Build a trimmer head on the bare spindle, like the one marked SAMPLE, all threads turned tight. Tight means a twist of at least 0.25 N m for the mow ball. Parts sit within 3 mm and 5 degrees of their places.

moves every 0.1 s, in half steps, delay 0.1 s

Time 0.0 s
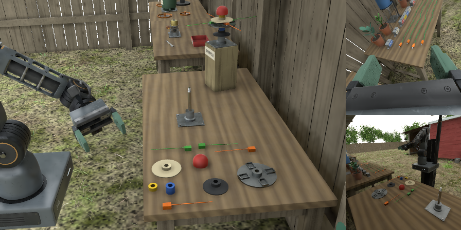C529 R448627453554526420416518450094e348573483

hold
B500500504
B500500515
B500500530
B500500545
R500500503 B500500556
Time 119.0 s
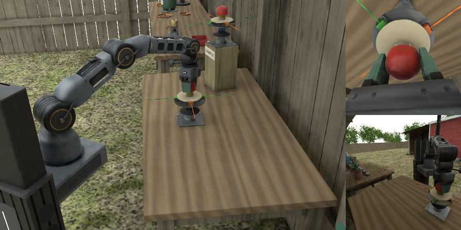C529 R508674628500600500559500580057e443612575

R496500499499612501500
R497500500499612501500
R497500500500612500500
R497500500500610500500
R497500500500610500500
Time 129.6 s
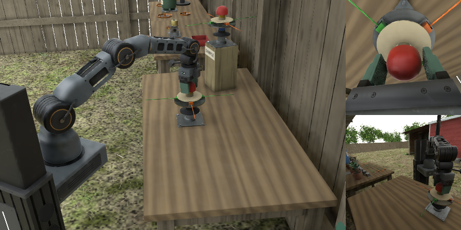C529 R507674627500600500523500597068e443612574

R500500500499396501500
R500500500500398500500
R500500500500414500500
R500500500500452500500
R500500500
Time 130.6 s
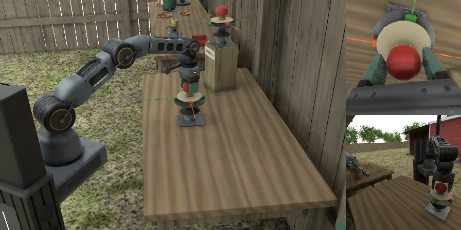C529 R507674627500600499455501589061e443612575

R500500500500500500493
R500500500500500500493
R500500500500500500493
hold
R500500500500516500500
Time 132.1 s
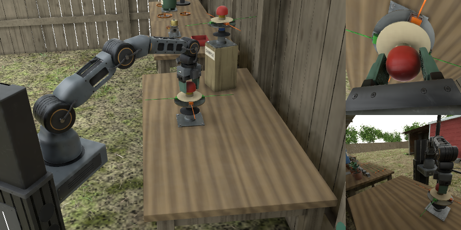C529 R507674628500600500590500543057e443613575

R499500496500572500500
R499500496500556500500
R499500496499550499500
R499500496497542500500
R499500496497524500500
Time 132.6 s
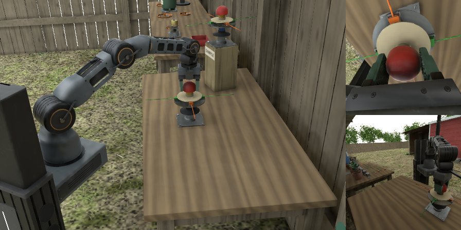C529 R508674628500600500600500493057e443613575

R499500496500510500500
R497500497500504500500
hold
R500500500500500500500
hold
hold
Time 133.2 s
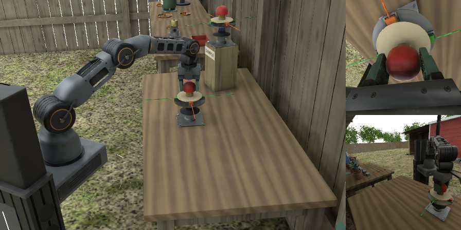C529 R508674628500600500599500489057e443613575

hold
R500500500500500500513
hold
hold
hold
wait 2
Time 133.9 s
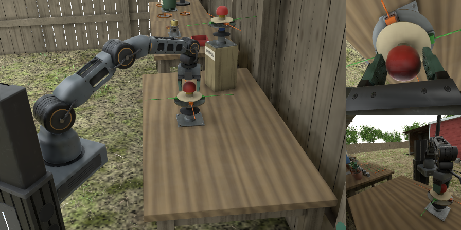C529 R508674628500600500599500489070e443613575

R499494499500500500516
R499480499499502501500
R499460499
R499442499
R494428494
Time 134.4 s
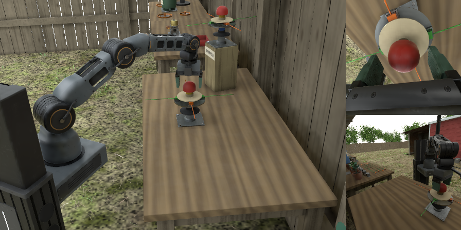C529 R507667628499600500599501488086e442611574

R482428484
R467436473
R453450462
R448462459
R455474463
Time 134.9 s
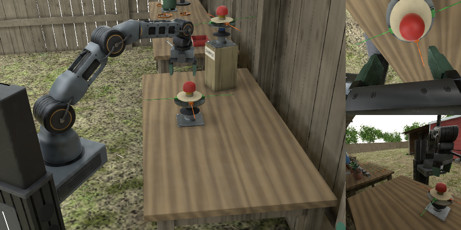C529 R498651620500600500599500488086e433595567

R469484475
R486494489
hold
hold
R500500500
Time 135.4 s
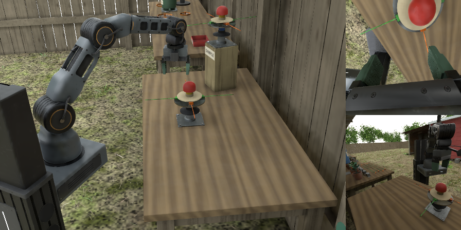C529 R494649617499600500599501488086e429590563

hold
hold
hold
hold
hold
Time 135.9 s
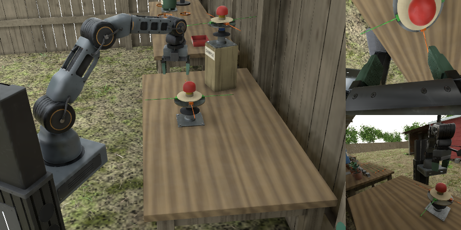C529 R494649616499600500599501488086e429590563

hold
hold
hold
hold
hold
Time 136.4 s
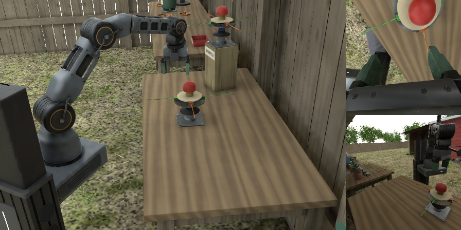C529 R494649616499600500599501488086e429590563

done
